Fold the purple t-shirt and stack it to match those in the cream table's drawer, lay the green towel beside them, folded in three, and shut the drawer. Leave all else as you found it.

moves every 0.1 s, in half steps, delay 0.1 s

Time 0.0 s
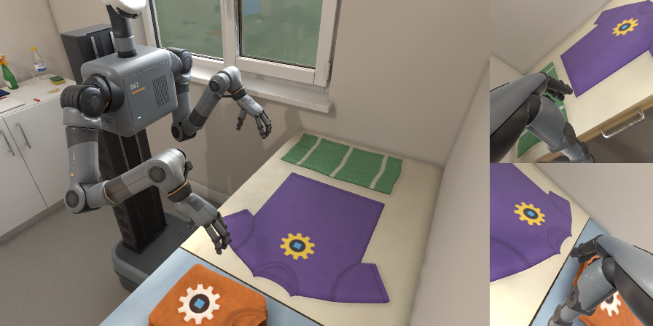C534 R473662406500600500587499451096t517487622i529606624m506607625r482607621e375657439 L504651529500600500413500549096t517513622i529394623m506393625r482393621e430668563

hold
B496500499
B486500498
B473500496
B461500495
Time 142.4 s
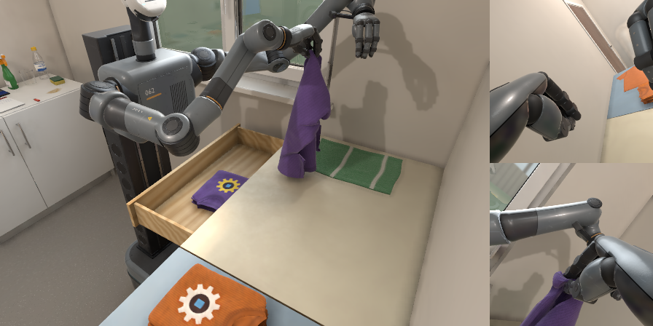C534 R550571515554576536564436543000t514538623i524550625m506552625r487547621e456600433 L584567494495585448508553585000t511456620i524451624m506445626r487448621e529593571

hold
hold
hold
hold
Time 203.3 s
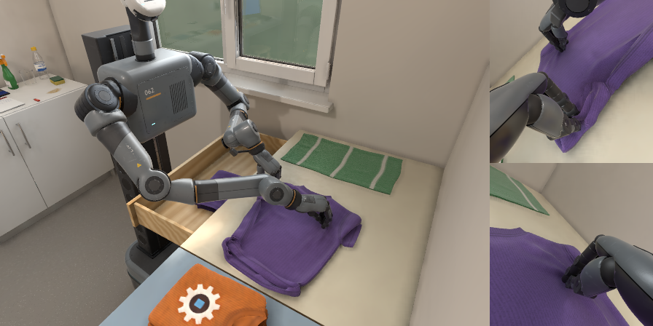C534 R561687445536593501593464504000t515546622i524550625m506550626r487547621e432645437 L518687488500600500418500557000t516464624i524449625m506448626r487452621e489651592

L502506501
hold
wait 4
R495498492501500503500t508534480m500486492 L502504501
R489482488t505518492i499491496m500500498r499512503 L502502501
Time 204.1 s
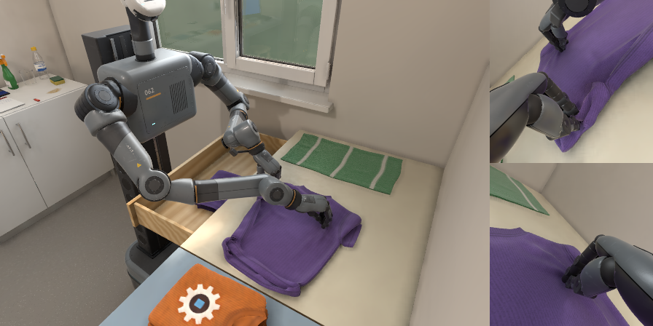C534 R560687445535594501593465504000t515546622i524550625m506550626r487547621e432645437 L518687488500600499418500557000t515463624i524448625m506449626r487452621e489651592

R484462485501500503500t501478504i502526504m500530503r497538505 L500500500
R476452482t501451503i505552500m500548501r495551501 L500498500
R469456478500506504500t501443501i505547499m500549499r496546496 L499498502
R459470474502512508500t501457496i503532495 L500498500
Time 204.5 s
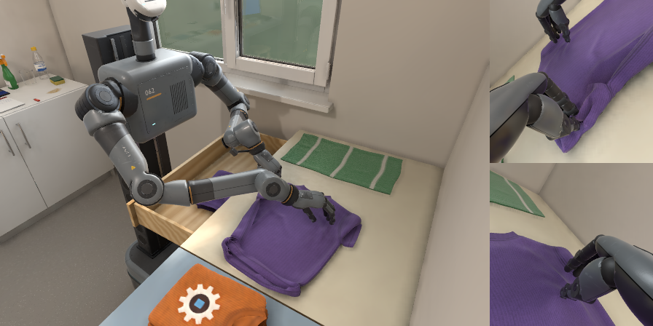C534 R556679441534594501594466503050t515518627i527585628m506585629r484589626e428645432 L518687488500600500418500557000t515462624i524449625m506449626r487452621e489651592

R453482470502518511500i501513496m500514496
R449492468502520511500 L501502498500502500500
R448496467502520511500 L504496498
R446496466501522513500m500501500r500501500 L504490498500504500500
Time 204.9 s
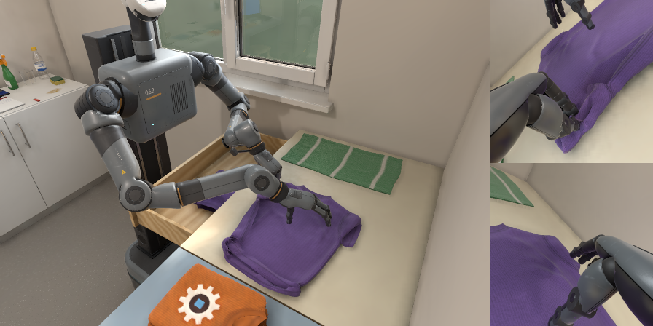C534 R545676434527596499596473489096t516488622i529605623m506606624r482606621e421647429 L519687488500600500418500558000t515462624i524449625m506449626r487452621e490651592

R447496464500522512500 L502486497
R446496466500520512500 L502484497500504500500
R446496466502520511500 L502484497
R446496466502522511500 L505484496500502500500
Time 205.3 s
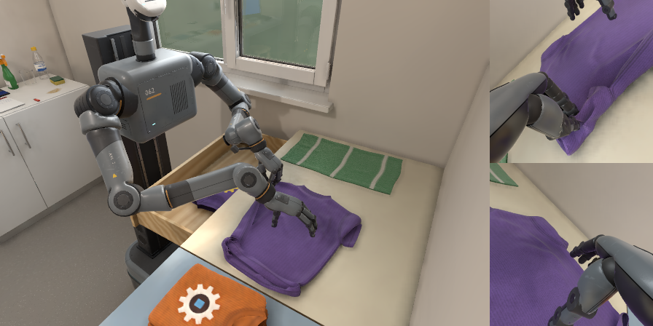C534 R533675427518598496595481473096t516487622i529606623m506607624r482607621e413649427 L519684487500600500420500560000t515462624i524449625m506449626r487452621e491650591

R446498466501522513500e473502487 L505484496500504500500
R448496467501522513500e475500487 L504484498
R450500471502522511500e477502492 L504484498501504498500
R451502473505522510500 L502484497
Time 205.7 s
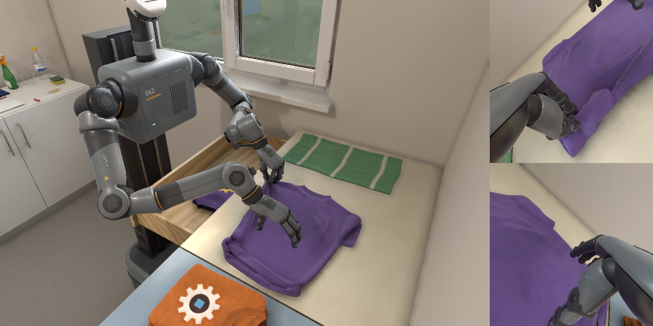C534 R521674419510599495590489457096t516487622i529606623m506607624r482607621e407650425 L520680487500600500421500562000t515462624i524449625m506449626r487452621e493650591

R451506476505522510500 L502484497500502500500
R454506480505522510500 L503484495500504500500
R455508481506524509500 L505486496
R457510482506524509500 L504486498502502501500
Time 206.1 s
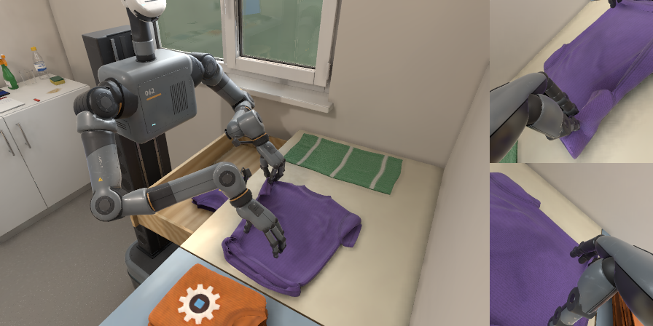C534 R511675414502600499582497442096t516487622i529606623m506607624r482607621e402652425 L521677486500600500423500564000t515462624i524449625m506449626r487452621e495649590

R460508484506522509500 L504486498500502500500
R466506486505518508500 L502488497500504500500
R474506488503514507500 L501492498
R482502491501508506500 L503494499
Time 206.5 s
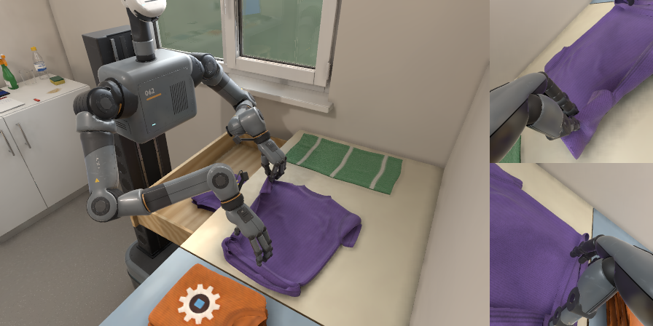C534 R502677411497600503572504430096t516487622i529606623m506607624r482607621e398653426 L522674485500600501424500565000t515462624i524449625m506449626r487452621e496649589

R490500496501504503500
L500498500
hold
hold
hold
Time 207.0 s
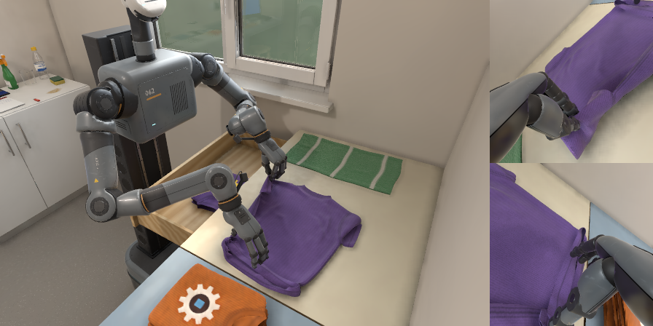C534 R500677410495600504569506428096t516487622i529606623m506607624r482607621e398653426 L522674485500600501424500565000t515462624i524449625m506449626r487452621e497648588

hold
hold
R499500502
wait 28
L506496494500504500500
L515490488499508502500
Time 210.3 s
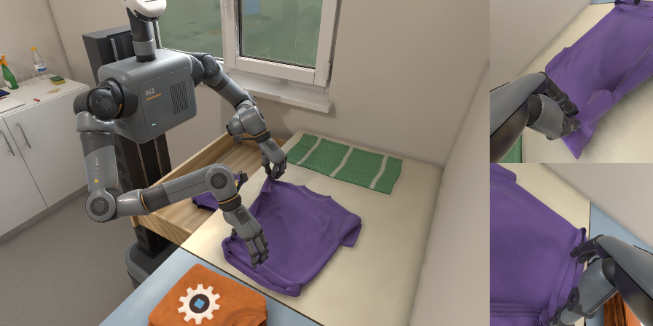C534 R500677410495600504570506428096t516487622i529606623m506607624r482607621e398653426 L522674485500600501424500565000t515462624i524449625m506449626r487452621e497648588

L522484483499510502500
L526482478500512500500
L528482478498514499500
L529482476498516499500
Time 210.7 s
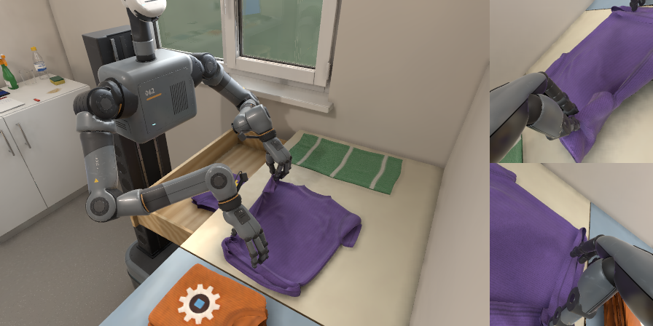C534 R500677410495600504570506428096t516487622i529606623m506607624r482607621e398653426 L526671482500600501429499571000t515462624i524449625m506449626r487452621e500647586

R500500500 L529484476500516500500
L528490475500514500500e526482486
L528496475497514501500e520484487
L527504477498516499500
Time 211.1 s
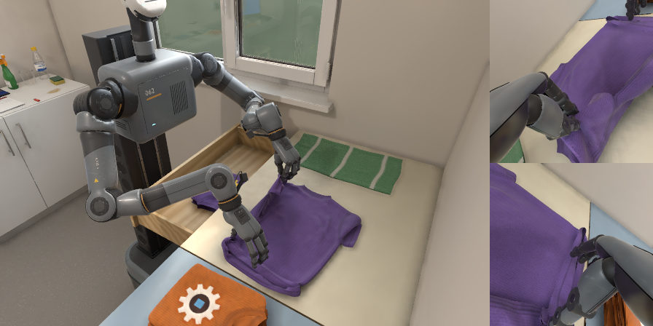C534 R500677410495600504569506428096t516487622i529606623m506607624r482607621e398653426 L532668476500600500438500578000t515462624i524449625m506449626r487452621e506644582

L527510477500518500500
L525514476500518500500
L526518474500518500500
L528520475498518499500
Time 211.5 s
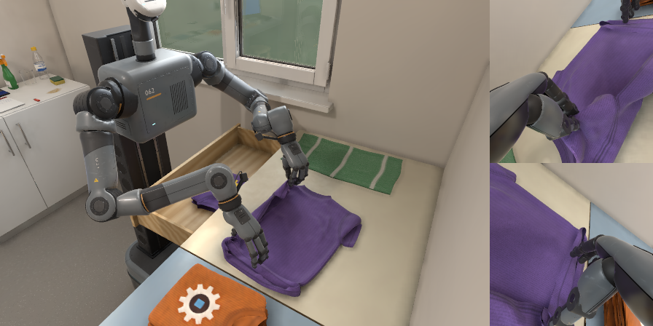C534 R500677410495600504570506428096t516487622i529606623m506607624r482607621e398653426 L538670471500600500448500586000t515462624i524449625m506449626r487452621e509642578

L527520477498516499500
L523522479500516500500
L520526480500516500500
L519528481500514500500
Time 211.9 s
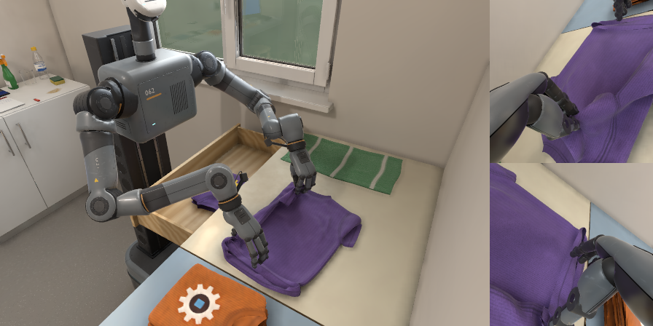C534 R500677410495600504570506428096t516487622i529606623m506607624r482607621e398653426 L544674466500600500460500592000t515462624i524449625m506449625r487452621e512640574

L515526484497512501500
L512524489498510499500
L510520492500508500500
L507514493500506500500
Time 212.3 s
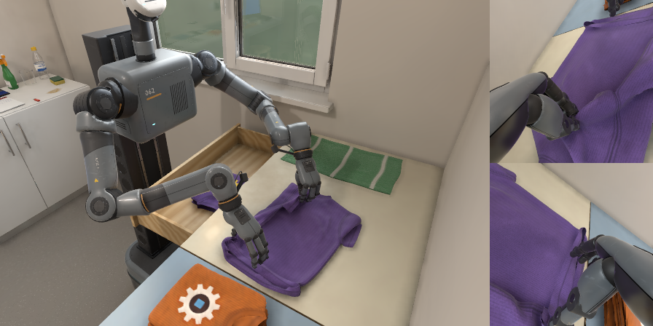C534 R500677410495600504570506428096t516487622i529606623m506607624r482607621e398653426 L548680462500600500469500595000t515462624i524449625m506449625r487452621e513640570

hold
hold
hold
hold
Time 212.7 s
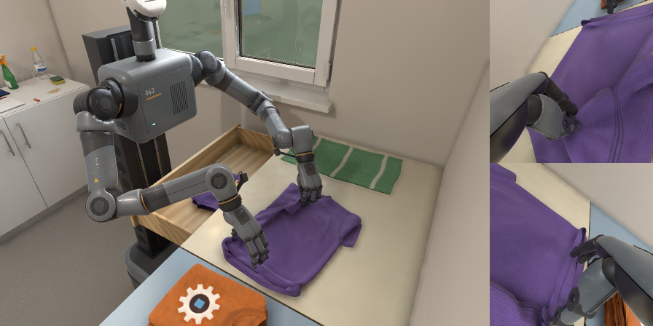C534 R500677410495600504570506428096t516487622i529606623m506607624r482607621e398653426 L549682461500600500472500596000t515462624i524449625m506449625r487452621e513640569

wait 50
R499506502497500501500 L498504499
R501512503493500500500 L498508496
R500520504490500501500 L498510496
R498524503490500501500 L499512494
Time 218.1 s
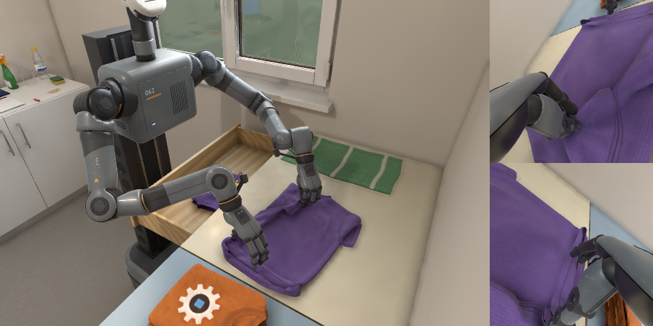C534 R501679410495600500569503428096t516487622i529606623m506607624r482607621e397654426 L548683461500600500472500596000t515462624i524449625m506449625r487452621e513640568

R498524503490500501500 L498514496
R498520503490500501500 L498510496
R500514504493500500500 L498508496
R501510503496500500500 L498506496
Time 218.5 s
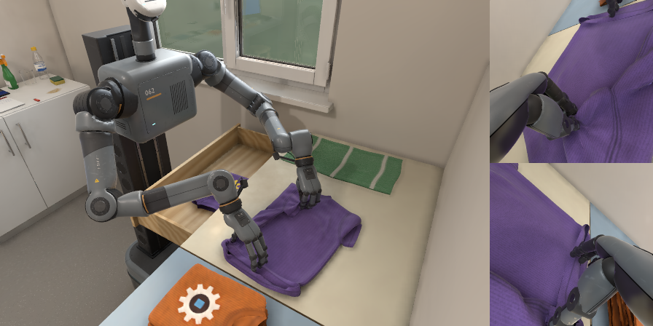C534 R500684411495600493569499428096t516487622i529606623m506607624r482607621e396654427 L548686460500600500472500596000t515462624i524449625m506449625r487452621e512641568

R500506500 L498504499
hold
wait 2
Lt507460479i498525487
R500502500 L501500498t505473488i499513494m500503497r499491502
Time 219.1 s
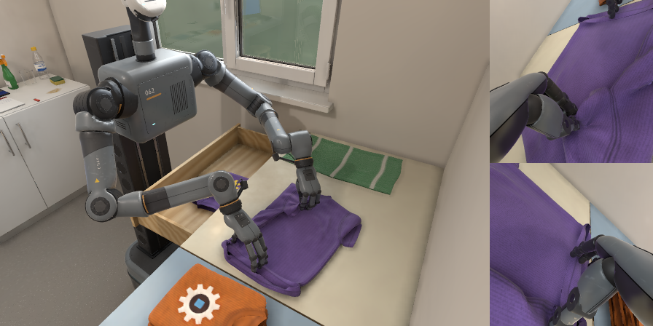C534 R500685411495600492569498428096t516487622i529606623m506607624r482607621e396655428 L548686460500600500472500596000t515462624i524449625m506449625r487452621e512642567

Lt502505500i501487501m500481501r498479502
R500504500 L500500496t501531501i503469501m500469501r496461501
R500504500 L502500494t502538500i503468500m500466499r497470499
R500504500t501500500 L503498492i502476499m500478498r498483498
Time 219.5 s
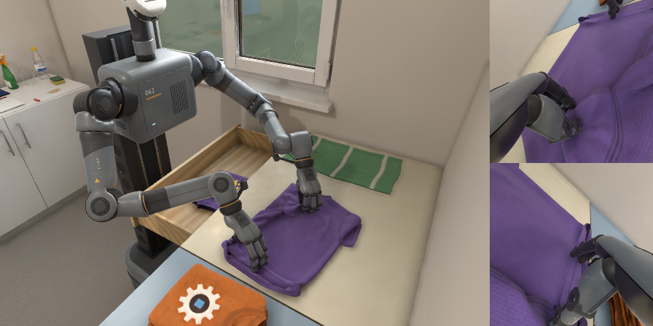C534 R500686411495600492569498428096t516487622i529606623m506607624r482607621e396655428 L548686459500600500472500596031t516475625i526430627m506426627r485424624e512642567

R500504500 L503498492t500513498i501487498m500489498r499492498
R498504499 L502500494m500497500
R498504499 L502500494m500499500
L502502494
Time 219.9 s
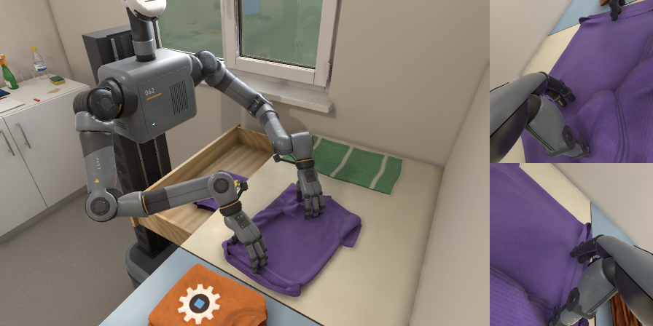C534 R500686411495600492569498428096t517487622i529606623m506607624r482607621e396655428 L548686457500600500472500596069t517496623i527411625m506411625r484411621e513641565

R500504500 L502502494
L503504492
L503504492
Rt500501500 L503504492
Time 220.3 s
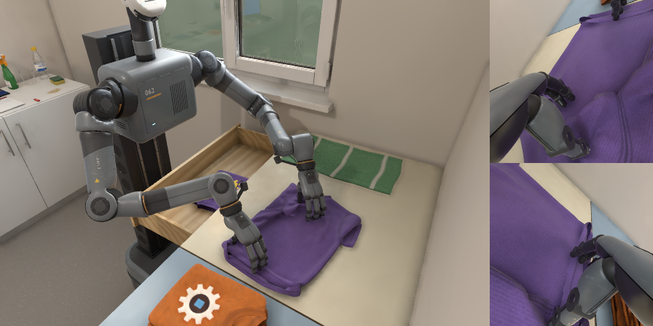C534 R500686411495600492569498428096t517487621i529606623m506607624r482607621e396655428 L549687456500600500472500596069t517496623i527411625m506411625r484411621e513642563

L502502494
R500504500t500502500 L500502493
Rt500503500 L503504492
Rt500503500 L503506492t500499501
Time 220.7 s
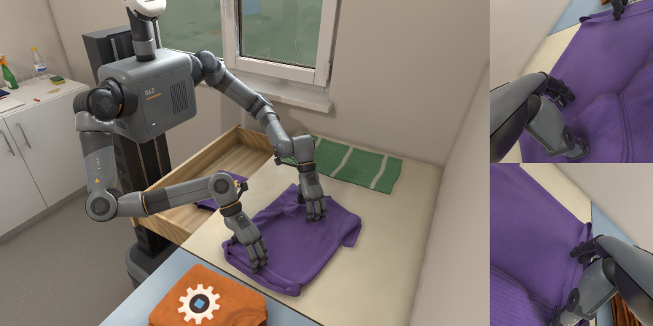C534 R500687411495600492569498428096t517487621i529606623m506607624r482607621e396655428 L549687454500600500472500596069t517496623i527411625m506411625r484411621e513642562

Rt501504501 L502506494
Rt501504501 L502504494
L503506492
L503506492t501497500
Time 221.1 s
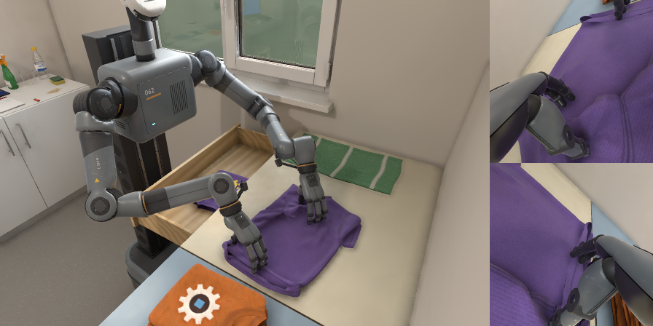C534 R500687411495600492569498428096t517489621i529606623m506607624r482607621e396655428 L550688453500600500472500596070t516498624i527411625m506411624r484411621e513642560

L503504492i500502500m500501500r500504500
Lt501493500i500504500m500502500r501506500
R501504498 L502506497t501491500i500506500m500503500r501506500
Lt500493500m500503500r500505500
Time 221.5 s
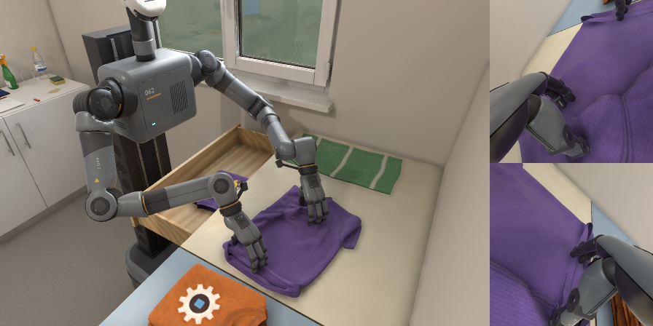C534 R500687411495600492569498428096t517490622i529606623m506607624r482607621e396655428 L550688452500600500472500596066t517495624i527413625m506412624r484415621e513641559

Lm500503500r500504500
Li500502500m500503500r500504500
Li500502500m500503500r500504500
Lt500498500
Lr500502500
Lm500501500r500502500
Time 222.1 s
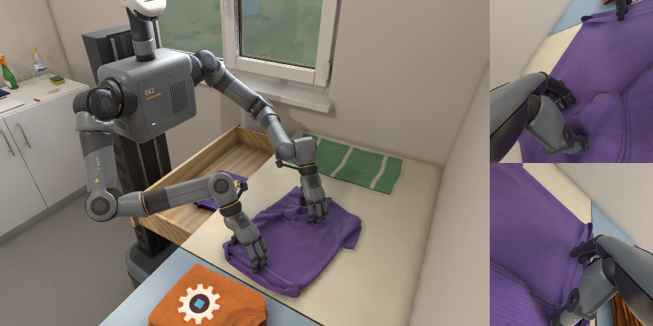C534 R500687411495600492569498428096t517490622i529606623m506607624r482607621e396655428 L550688451500600500472500596057t516491623i527418625m506417624r485423621e513641558

Lm500501500
hold
Li500501500
hold
Rt501502500 Lm500501500
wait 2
Lr500501500
hold
R500504500
R500504504498498499500 L498506506
R500506507 L497506512500498500500
R499506513500498500500 L497506519500496500500i500501500
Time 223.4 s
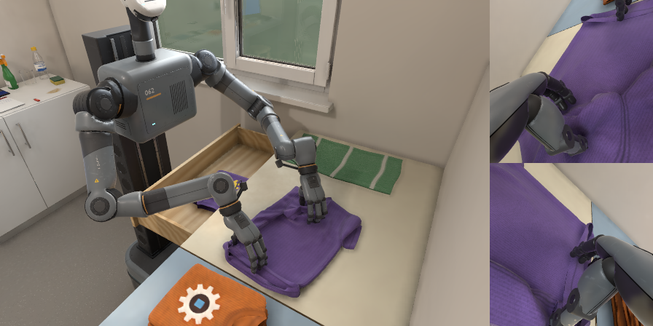C534 R500687411495600492570498429096t517492621i529606623m506607624r482607621e395655428 L550688452500600500472500596055t516490623i527418625m506418624r485424621e513641559

R500506519500496500500t502500501 L496506526500496500500m500501500r500501500
R499506521 L493506526500496500500t501500500i500502500
R499506521498496499500 L493506526
R499508521 L494508527500496500500m500501500
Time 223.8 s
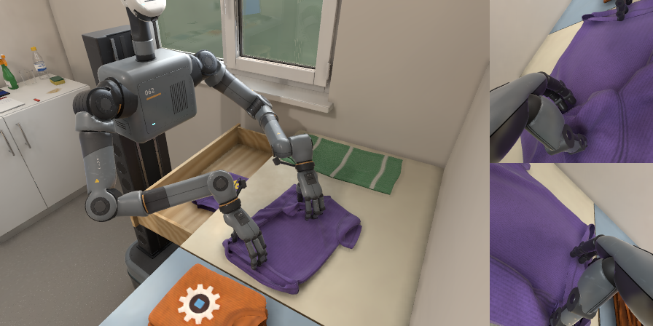C534 R500687415495600492571498430096t517492622i529606623m506607624r482607621e395656429 L549688457501600500469500595053t516488623i527419625m506419624r485425621e512642563

R499508521500496500500t503500500 L494508527t500500501m500502500r500501500
R500508522500496500500 L494508527501496503500i500501500
R500506522498496499500 L494508527501496503500i500502500
R499506521498496499500 L494508527500496500500t500501500m500501500r500501500
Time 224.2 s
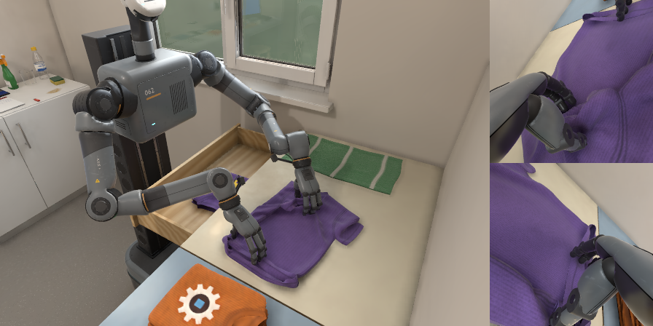C534 R499687419495600492573498432096t517492622i529606623m506607624r482607621e395656430 L547688462500600500466500594050t517486624i527420625m506420624r485426621e511643569

R500508519 L494508527500496500500t500501500m500501500
R500508519500498500500 L494508527500496500500t500501500i500501500r500502500
R499506521500496500500 L494508527500496500500t500501500i500502500m500501500
R499506521 L494508527501496503500m500502500
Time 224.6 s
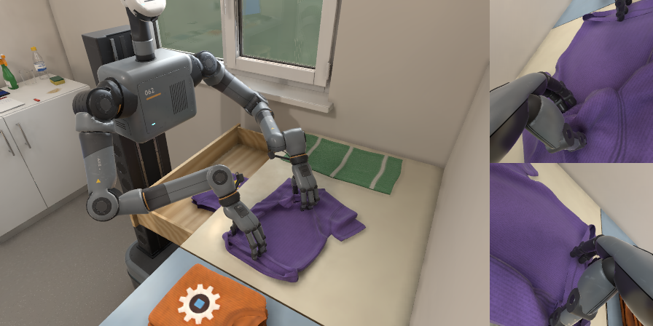C534 R499687423495600492575498434096t518492622i529606623m506607624r482607621e395657431 L546688467501600500464501593048t516485624i526421625m506421624r485427621e509643574

R499508521498496499500 L493508526501496503500t501500500r500501500
R500508519t502501501 L494508525500496500500i500501500
R499506516 L495506523i500501500m500501500r500501500
R500506512500498500500 L496508517i500502500m500501500r500501500
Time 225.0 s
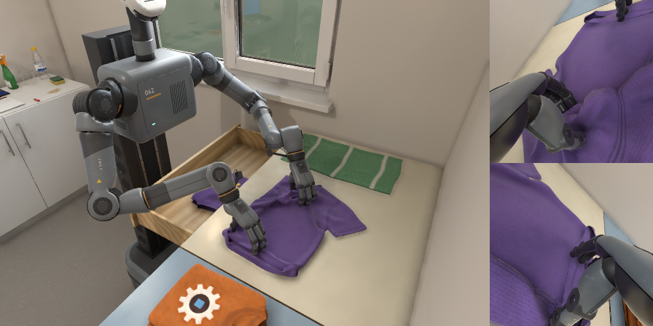C534 R499687426495599491577498436096t518492622i529606623m506607624r482607621e394657432 L545688472500600500462501592044t517484624i526423625m506423624r485428621e507643579

R499508509t502500500 L498508511t500501500r500502500
L498506506502498501500m500501500
R501508503499500497500 L500506504t500501500m500501500
Li500501500
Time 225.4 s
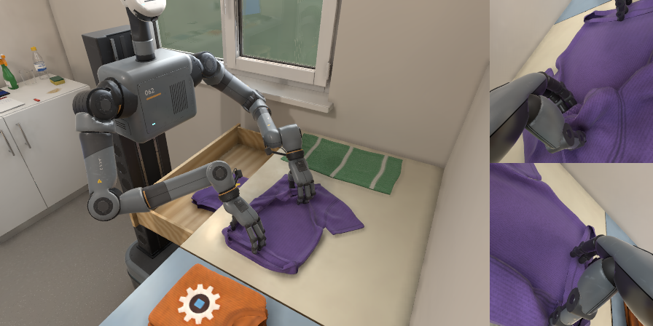C534 R499687428495599491577498437096t518492622i529606623m506607624r482607621e395658432 L544688474500600500461500592043t517483623i526424625m506424624r485430621e507643581

Lm500501500
R499506502 Lt500501500
hold
L501508503t500500501i500501500m500501500r500501500
hold
L501506503
Lt500499500i500501500m500501500r500501500
Li500502500m500502500
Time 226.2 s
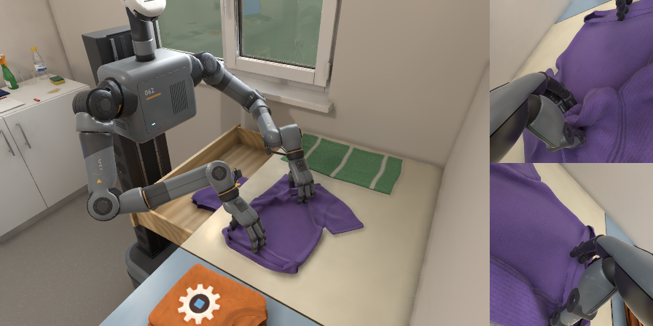C534 R499687428495600491577498437096t518492622i529606623m506607624r482607621e394658432 L544687474500600500461500592040t517482624i526426625m506425624r485431621e507643581

R500504500 Lr500501500
Lr500501500
R502506501 Lt500499500i500501500r500501500
Lr500501500
R500504500 Lm500501500
R496504495 Li500501500r500501500
R492504490
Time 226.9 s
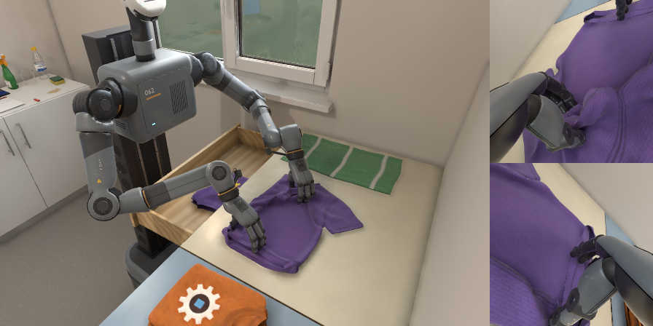C534 R499686428495600491577498437096t518491622i529606623m506607624r482607621e394658432 L544688474500600500461500592038t517482624i526427625m506427624r486433621e507643581

R489504484 Lt500498500
R487502480t499501500
R485502479
R485502479t498501500 Li500501500r500501500
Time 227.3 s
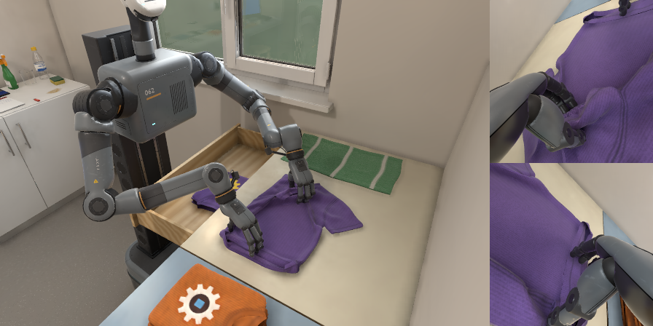C534 R496686424496600491577498437096t520491622i529606623m506607624r482607621e392657431 L544688474500600500461500592037t517482624i526428625m506428624r486433621e507643581

R485502479t498501500 L500508500m500501500
R485502479
R488502478t498501500 L499506502
R486502477t498501500
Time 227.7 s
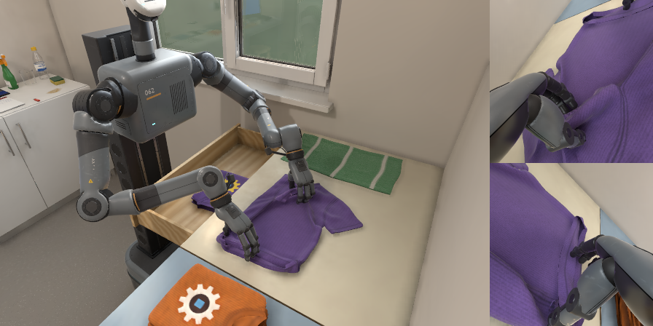C534 R493686420496600491577498437096t519492622i529606623m506607624r482607621e388657430 L544688474500600500461500592037t517482624i526429625m506428624r486434621e507643581

R485502479t498501500 Lt500498500
R487500480 Li500501500
R488500481t498501500
R488502481t498501501 Lm500501500r500501500
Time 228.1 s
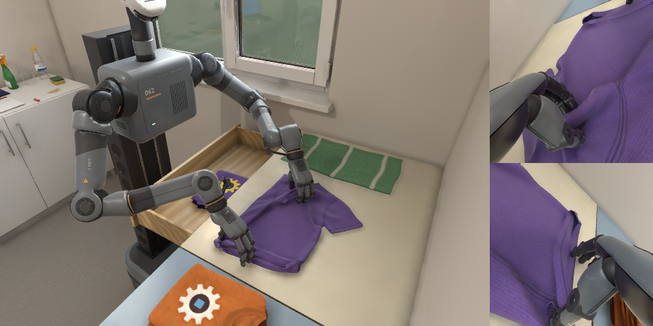C534 R490686415496600491577498436096t518492622i529606623m506607624r482607621e384656429 L544687474500600500461500592036t517481624i526429625m506429624r486434621e507643581

R489502484
R491500485 Lt500498500
R493502488t499500500
R495502492t499500499 Li500501500
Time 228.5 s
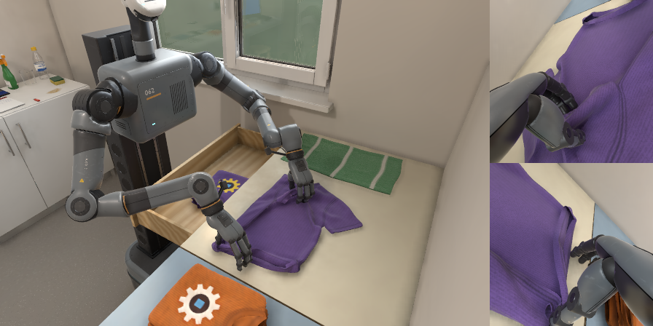C534 R488686412496600491577498436096t517492623i529606623m506607624r482607621e382655428 L544687474500600500461500592035t516481624i526429625m506429624r486435621e507643581

hold
Lt500497500r500501500
R501502498t500501500
Rt500501501
Li500501500
Rt500501501 Lm500501501
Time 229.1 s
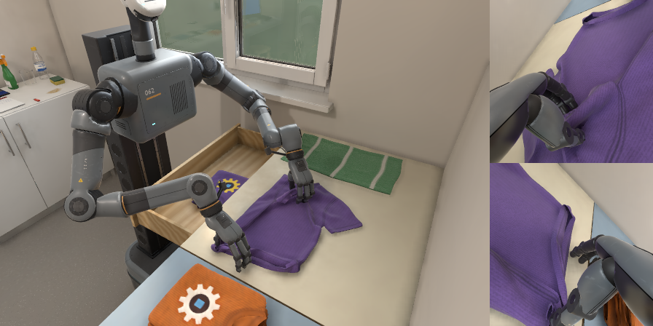C534 R488686411496600491577498436096t517492622i529606623m506607624r482607621e381655428 L544687474500600500461500592034t516480624i526430625m506429624r486435621e507643581

hold
Rt500500499 Li500501500m500501500r500501500
Lt501497500m500501500
Rt501499499 Li500501500
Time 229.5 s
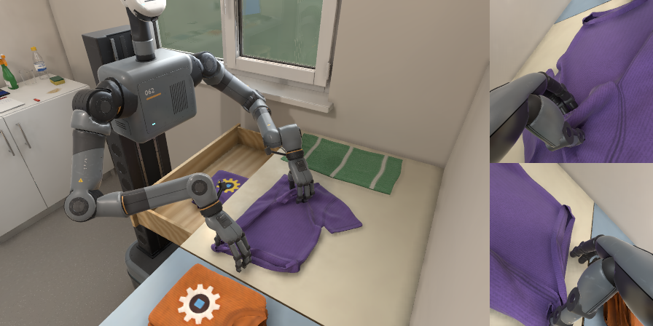C534 R488686411496600491577498436096t517492622i529606623m506607624r482607621e381655428 L544687474500600500461500592033t516480624i526430625m506430625r486436621e507643581

Lm500501500r500501500
Li500502500
Lt500497500m500501500r500501500
Lm500501500r500501500
Lm500502500
R500496500t499507503i499494501m500493500r501493500 L502502501m500501500
R500482500 L503488502t500500499i500498500m500498500r500496500
